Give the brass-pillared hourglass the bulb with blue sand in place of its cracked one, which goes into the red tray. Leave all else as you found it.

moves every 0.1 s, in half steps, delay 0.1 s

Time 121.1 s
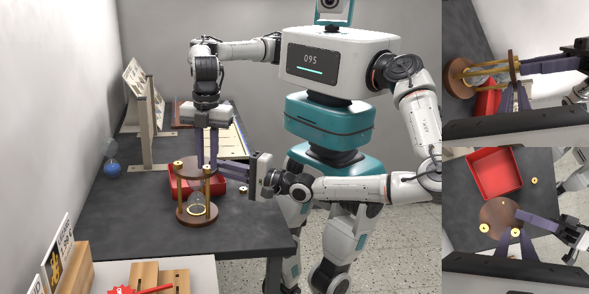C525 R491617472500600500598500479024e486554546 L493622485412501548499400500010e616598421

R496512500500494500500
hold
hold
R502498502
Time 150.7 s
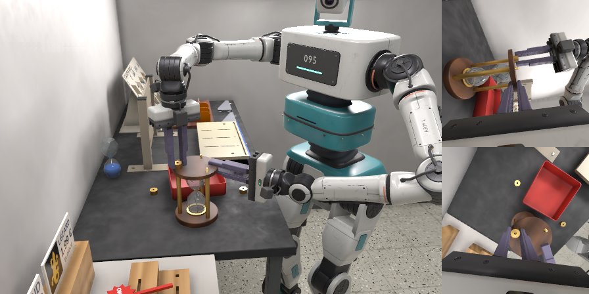C525 R470619478500600500578500562024e483554552 L493622485412500548500400500010e616598421

R500500500500390500500
R500500500500390500500
R500500502500390500500
R500500502500390500500
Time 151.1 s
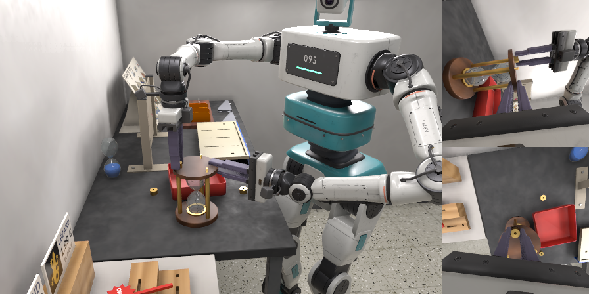C525 R470619478500600500507500600024e483554552 L493622485412500548500400500010e616598421

R500500500500390500500
R500500500500390500500
R500500500500390500500
R500500500500390500500
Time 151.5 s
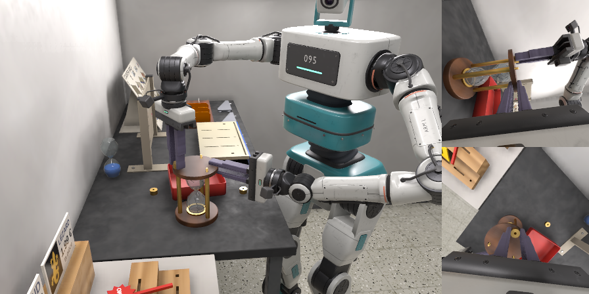C525 R470619478500600500430500572024e483555552 L493622485412500548500400500010e616597421

R500500500500390498500
R500500502500390498500
R500500502500390500500
R500500502500390500500
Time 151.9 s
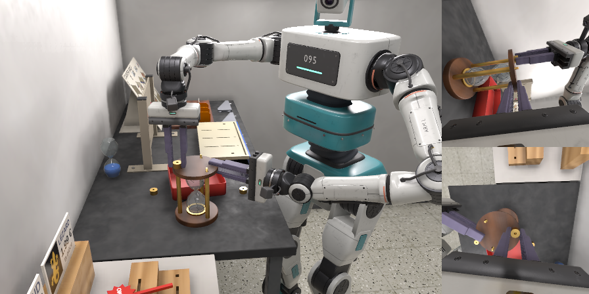C525 R470619478500600500400500497024e483555552 L493622485412500548500400500010e616597421

R500500500500390498500
R500500500500390498500
R500500500500390500500
R500500500500390500500
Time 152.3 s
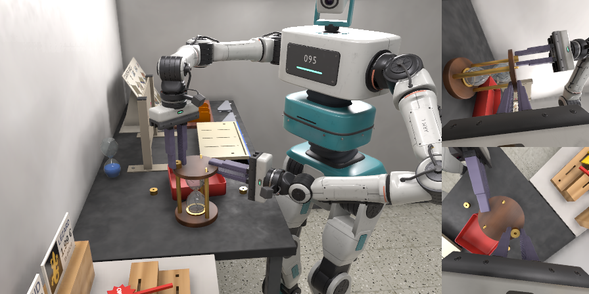C525 R470619478500600500435500424024e483555552 L493622485412500548500400500010e615597421

R500500500500390500500
R500500500500390500500
R500500500500390500500
R500500500500390500500
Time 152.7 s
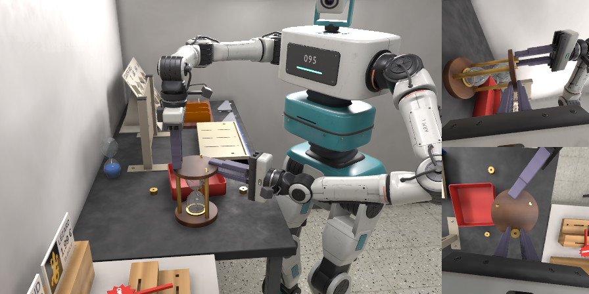C525 R470619478500600500513500401024e482555552 L493622485412500548500400500010e616597421

R500500500502390500500
R500500500502392500500
R500500500500400500511
R500500500500436500500
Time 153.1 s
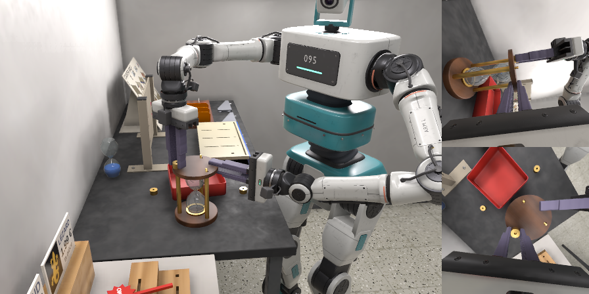C525 R470619478500600500582500442024e482556552 L493622485412500548500400500010e616598421

hold
hold
hold
R500498500500500500500
hold
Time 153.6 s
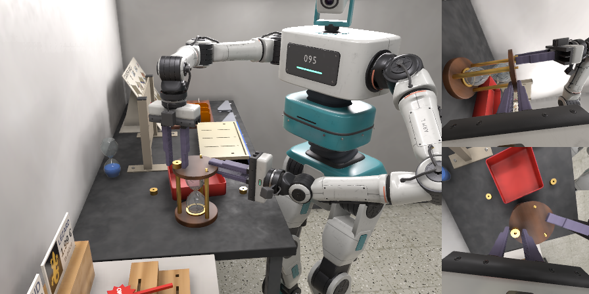C525 R470619478500600500595500468035e482556552 L493622485412500548500400500010e616598421

hold
hold
R500500500500546500500
R500500500500592500500
R500500500500608500500
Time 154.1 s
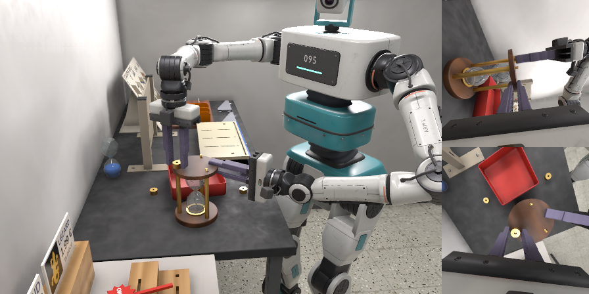C525 R470619478500600500584500446035e482555552 L493622485412500548500400500010e616598421

R500500500500610500500
R500500500500610500500
R500500500500610500500
R502500500500610500500
